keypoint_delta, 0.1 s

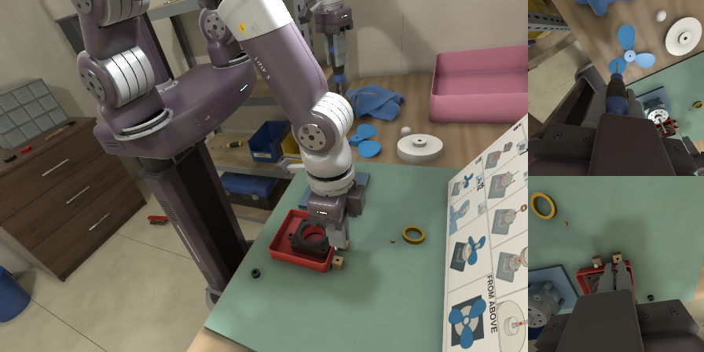R 38 400 339, 1 100 0, -47 0 -88, 8. L 143 240 808, 0 100 0, 41 0 -91, 29. Base. Camera 497, -14 57 81, 97 24 0

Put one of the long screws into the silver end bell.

R510477532497500492499500509 L500500500489499525512499473 B500500500
